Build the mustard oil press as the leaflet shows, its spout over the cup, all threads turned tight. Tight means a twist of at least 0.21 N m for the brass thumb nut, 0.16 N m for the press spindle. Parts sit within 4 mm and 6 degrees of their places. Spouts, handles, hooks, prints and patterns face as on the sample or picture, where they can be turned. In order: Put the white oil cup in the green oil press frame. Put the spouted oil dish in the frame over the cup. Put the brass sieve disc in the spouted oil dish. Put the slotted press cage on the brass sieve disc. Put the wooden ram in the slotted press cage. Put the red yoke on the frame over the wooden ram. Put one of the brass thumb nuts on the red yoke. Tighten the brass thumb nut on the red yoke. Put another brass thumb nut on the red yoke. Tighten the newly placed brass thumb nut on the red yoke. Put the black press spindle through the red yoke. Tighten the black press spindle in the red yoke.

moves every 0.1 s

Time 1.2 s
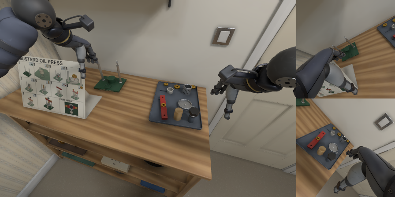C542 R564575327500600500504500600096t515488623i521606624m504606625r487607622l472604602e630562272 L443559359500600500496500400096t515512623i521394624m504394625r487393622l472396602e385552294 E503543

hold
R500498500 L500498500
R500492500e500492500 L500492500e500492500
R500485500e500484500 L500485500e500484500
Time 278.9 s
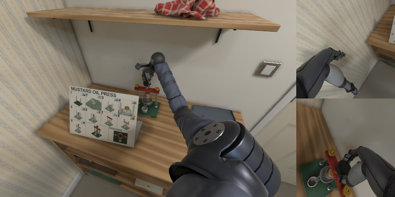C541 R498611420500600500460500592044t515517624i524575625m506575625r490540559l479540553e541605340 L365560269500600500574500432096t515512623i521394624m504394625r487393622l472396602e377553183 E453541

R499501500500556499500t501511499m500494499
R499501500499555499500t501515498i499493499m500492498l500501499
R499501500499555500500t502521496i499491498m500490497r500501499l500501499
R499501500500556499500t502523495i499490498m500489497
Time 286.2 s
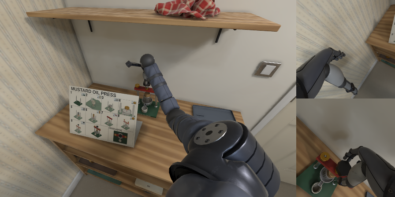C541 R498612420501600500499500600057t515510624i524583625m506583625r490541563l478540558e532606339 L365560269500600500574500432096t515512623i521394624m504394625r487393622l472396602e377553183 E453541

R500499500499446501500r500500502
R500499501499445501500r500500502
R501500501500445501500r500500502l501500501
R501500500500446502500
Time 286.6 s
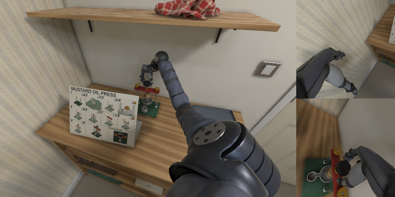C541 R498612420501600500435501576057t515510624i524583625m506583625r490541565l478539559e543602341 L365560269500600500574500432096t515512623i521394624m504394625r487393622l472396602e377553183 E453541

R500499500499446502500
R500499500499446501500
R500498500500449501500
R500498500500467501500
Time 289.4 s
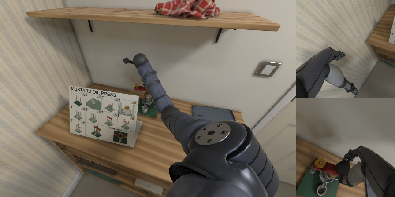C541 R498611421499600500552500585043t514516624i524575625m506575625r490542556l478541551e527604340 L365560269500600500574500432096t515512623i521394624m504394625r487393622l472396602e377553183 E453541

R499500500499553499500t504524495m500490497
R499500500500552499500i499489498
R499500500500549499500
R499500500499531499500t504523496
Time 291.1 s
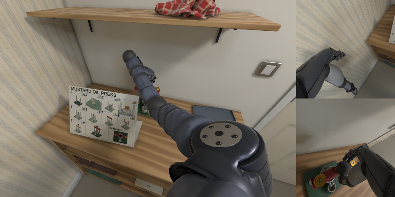C541 R498611421500600500589500546049t514514624i524578625m505578626r490543556l478542551e512594343 L365560269500600500574500432096t515512623i521394624m504394625r487393622l472396602e377553183 E453541

R501501499500448500500t500495500i500505500m500506500r500500503l500499503
R501499499500447500500t501497500m501504500r500499504
R500499500500448501500t501499500r500497504l501498506
R500500500500448501500r500498505e540510497
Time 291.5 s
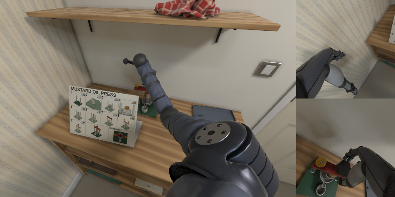C541 R498612421500600500532500595057t515510624i524582625m506582625r490541560l478540555e527605339 L365560269500600500574500432096t515512623i521394624m504394625r487393622l472396602e377553183 E453541

R500500500500447501500r500500504l500500503
R501499500500447501500r500500504l500500502
R501499500499447501500l500500502
R500500500499448501500r500500502
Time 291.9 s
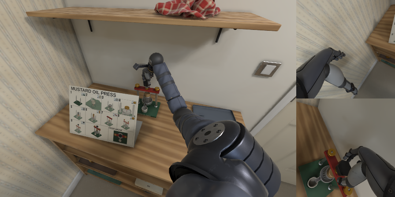C541 R498611420501600500456500590057t515510624i524582625m506582625r490540565l478539559e541605340 L365560269500600500574500432096t515512623i521394624m504394625r487393622l472396602e377553183 E453541

R500500501499448501500
R500500501500447501500
R500499501500447501500
R500499500499451501500
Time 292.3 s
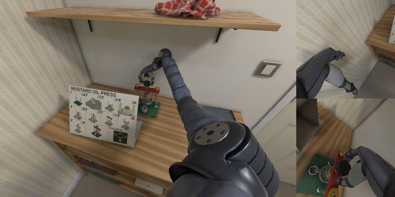C541 R498612420501600501406501534057t515510624i524582625m506582625r490540566l478540559e544594347 L365560269500600500574500432096t515512623i521394624m504394625r487393622l472396602e377553183 E453541

R501498499499469501500
R500499499500488501500
hold
hold
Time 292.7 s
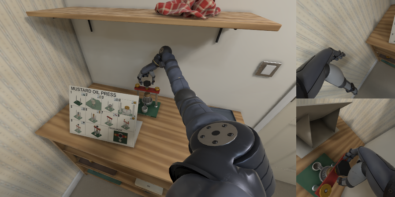C541 R498611420500600500400500507057t515510624i524582625m506582625r490540566l478540559e541587350 L365560269500600500574500432096t515512623i521394624m504394625r487393622l472396602e377553183 E453541

hold
hold
Rt500505500i500495500m500495500
R500500500500501500500
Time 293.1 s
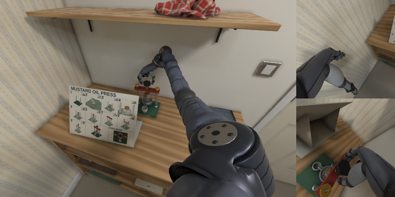C541 R498611420500600500400500507052t515513624i524580625m506580626r490540566l478540559e541587350 L365560269500600500574500432096t515512623i521394624m504394625r487393622l472396602e377553183 E453541

Rt500505500i500495500m500495500
R500500500500501500500t500504500i500495500m500495500
R500500500500503500500t500504500
R500500500500505500500t500506499m500497499
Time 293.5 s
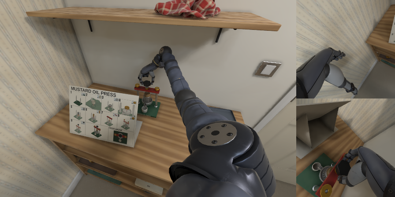C541 R498611420500600500400500510046t515515625i524576626m506576626r490540566l478540559e541587350 L365560269500600500574500432096t515512623i521394624m504394625r487393622l472396602e377553183 E453541

R500500500500512500500t502520496i499491498m500491497r500500498l501500498
R500500500500522500500t503533491i498485497m499485495r500500497e506520490
R500500500500537500500t504535490i498483496m499484495l501500497
R500500500500550500500i498482496m500483495r500500497
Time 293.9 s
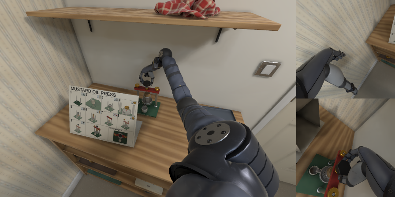C541 R498611420500600500413500549042t515518624i524575625m506574625r490540563l479540557e544595346 L365559269500600500574500432096t515512623i521394624m504394625r487393622l472396602e377553183 E453541

R500500500500556499500t503531491i498483496m500485495r500500497l500500498e500528481
R499500500500557499500t502527493i498486497m500487496l500500498
R499500500500557500500t502522495i499489498m500489497r500500497l500500498
R499501500500557500500t502517497i499491499m500492498l500501498
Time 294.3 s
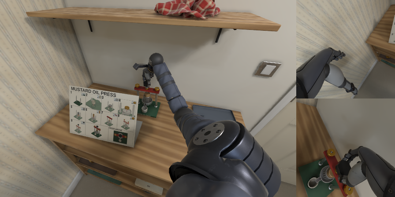C541 R498612420500600500478500597043t514517624i524575625m506575625r491540559l479540554e541605339 L365560269500600500574500432096t515512623i521394624m504394625r487393622l472396602e377553183 E453541

R499501501500557500500t502514498i499493499m500493499r499501497l500501498
R499500501500557499500t502512498i499494499m500494499l500501498
R499500500499557499500t502512499m500495499l500501498
R499501500499558499500t503513498r500501499
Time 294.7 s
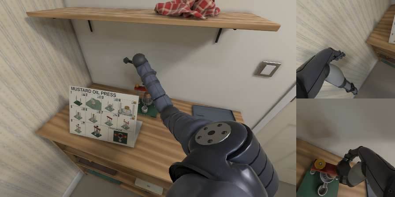C541 R499612421499600500548500588044t514516624i524575625m506574625r490541557l478541552e526604340 L365560269500600500574500432096t515512623i521394624m504394625r487393622l472396602e377553183 E453541

R499500500499558499500t503518497i499492499m500493498
R498500500499553499500t504521496i499491499m500492498r500502499
R498500500499534499500t504523495i499490498m500491497
Rt505522496
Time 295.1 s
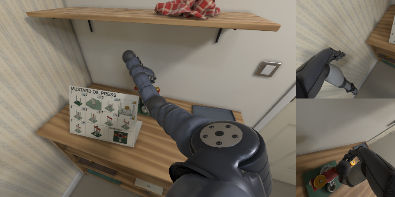C541 R499612420500600501594500534043t513517624i524575625m506575625r490543556l478541551e510591344 L365560269500600500574500432096t515512623i521394624m504394625r487393622l472396602e377553183 E453541

Rt505519496i498490498
Rt505519497
Rt503514498i499493499m500493499
R499500501500499500500t501505500i500498500m500498500
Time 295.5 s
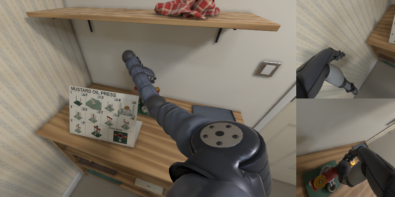C541 R498612420500600501594500534043t514517624i524575625m506575625r490543556l478541551e509591344 L365560269500600500574500432096t515512623i521394624m504394625r487393622l472396602e377553183 E453541

R499500501500497500500t499499500i501501500m500501500
R499500501499493500500t500498500i500502500m500502500
R499500501499487500500t500497500i500503500m500503500
R500501500499471500500t500496500i500504500m500504500
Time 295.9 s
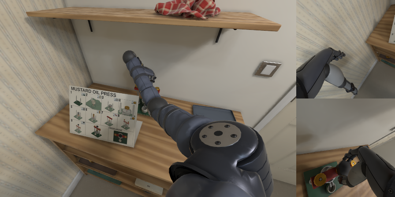C541 R498612421500600501588500547050t514514624i524578626m506578626r490543556l478541551e511593343 L365560269500600500574500432096t515512623i521394624m504394625r487393622l472396602e377553183 E453541

R500501500499455500500t500496500i500505500m501506500r500498503l500499501
R501500499499447500500t501497500i500504500m501504500r500497504l500498505e543528491
R501499499500445501500t501499500r500498506l500499504
R501500500500445501500
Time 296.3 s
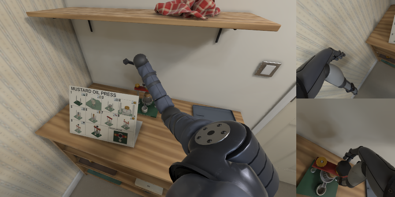C541 R498612420500600500540500592057t514510624i524582626m506583626r490540560l478540555e527604340 L365560269500600500574500432096t515512623i521394624m504394625r487393622l472396602e377553183 E453541

R501500500500445501500r500500502l501500502
R500500500500445501500r500500502
R500499500500446501500r500500502l500500502
R500499500499446501500r500500502l500500502
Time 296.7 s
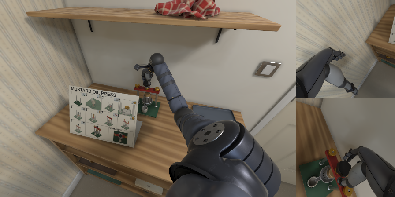C541 R498612420501600500453500588057t515510624i524583626m507583626r490540564l478540557e541605339 L365560269500600500574500432096t515512623i521394624m504394625r487393622l472396602e377553183 E453541

R501500501499445501500r500500502
R500500501499445501500r500500502
R500500500500449501500l500500501
R500499500500468502500
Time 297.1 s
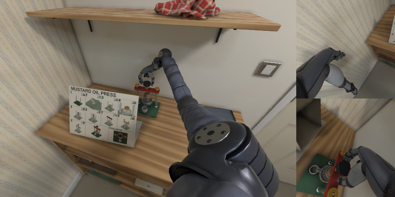C541 R498612420501600501405500533057t515510624i524583626m507583626r490540566l478540559e545595346 L365560269500600500574500432096t515512623i521394624m504394625r487393622l472396602e377553183 E453541

R500499500500488501500
Rl501499501
hold
hold
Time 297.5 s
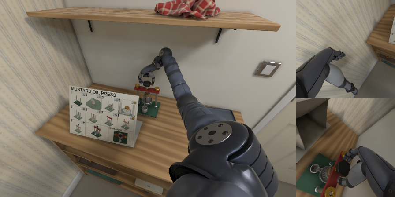C541 R498612420500600500404500528057t515510624i524583626m507583626r490540566l479539560e544593347 L365560269500600500574500432096t515512623i521394624m504394625r487393622l472396602e377553183 E453541

hold
Rt500509500i500492500m500491500
Rt501504500i499498500m500498500
R500500500500501500500t501516498i499492499m500492498r500500498l500501498
R500500500500502500500t500499500i500494500m500494500r500500499l500500499
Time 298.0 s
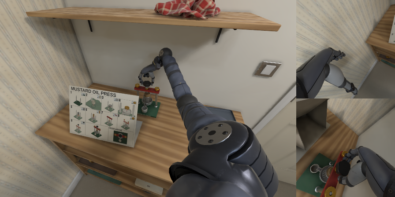C541 R498612421500600500404500529047t515516624i523578625m507578625r490540566l479539559e544593347 L365560269500600500574500432096t515512623i521394624m504394625r487393622l472396602e377553183 E453541

R500499500500503500500i500495500m500495500r500500501
R500499500500505500500t501512498i499495499m499495499r500500499
R501500499500512500500t503529494i499490498m499490497r500500497l500501498
R501500499500522500500t504540488i498485496m499485494l501500497
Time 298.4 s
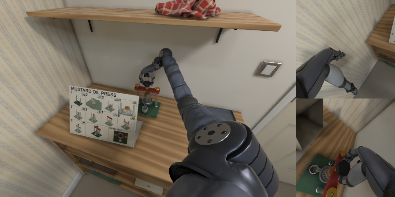C541 R498612421500600500406500535045t514515624i524575625m506575625r490540565l479539559e545595346 L365560269500600500574500432096t515512623i521394624m504394625r487393622l472396602e377553183 E453541

R500500500500535500500i498484496r500500497l501501497e501521487
R499500500500546500500t504538488i498481496m500482494r500500497l501501498
R499500500500552500500r500500497l500500498
R499500501500550500500r500500497l500500498
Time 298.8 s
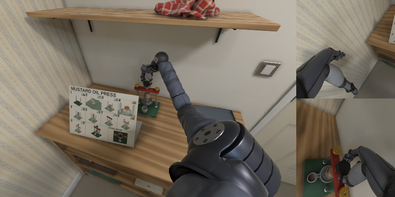C541 R498612420500600500438500579042t514518624i524575625m506575625r490540561l479540555e544603340 L365560269500600500574500432096t515512623i521394624m504394625r487393622l472396602e377553183 E453541

R499500501500532500500t505535489i498482496m500483495l500500498
R499500501500513500500t505533491i498485497m500485496r500501497l500501498
Rt506530492i498486497m500487496l500501498
Rt505527493i498488497m500488496
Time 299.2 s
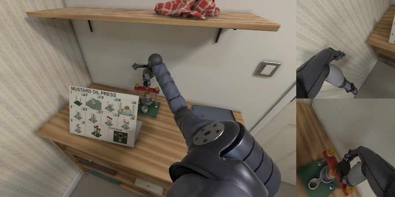C541 R498612420499600500473500596043t513517624i524575625m506575625r490541557l479541552e541605339 L365560269500600500574500432096t515512623i521394624m504394625r487393622l472396602e377553183 E453541

R499500501500502499500t505524495i498489498m500489497r499501499l500501499
R499500500500515499500m500490497l500501499
R499500500500529500500t504525494m500489497r500502499
R499500500500530500500t504527494i498488498
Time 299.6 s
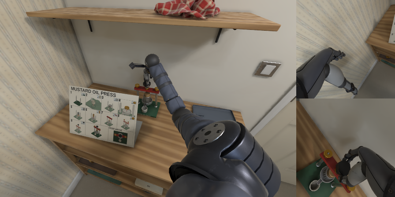C541 R498612420500600500488500599043t514517624i524575625m506575625r490541556l478542551e538606339 L365560269500600500574500432096t515512623i521394624m504394625r487393622l472396602e377553183 E453541

R499500500500524499500t506531492i498486497m499487496
R499500501500519499500t508534490i498484496m499484495
R500500501500517500500
R500499501499516500500t510533491i498485497
